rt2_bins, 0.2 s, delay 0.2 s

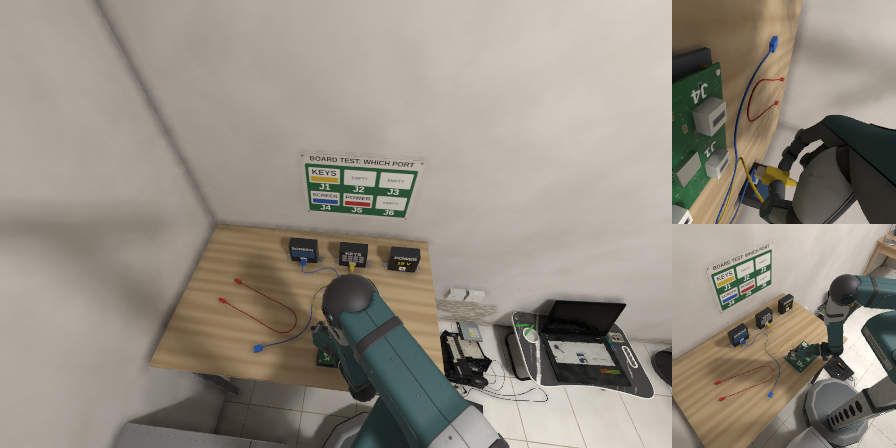R 239 438 92, 75 46 -48, -47 88 12, 5, tips 20 32 107, 21 59 108, 7 45 63. Base. Head 38 51. Camera 1 220 993, 50 39 -77, 61 -79 0

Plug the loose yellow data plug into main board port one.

0 128 127 119 113 122 133 255 128 128 128 128 128 128 128 128 128 128 128 128 128 128
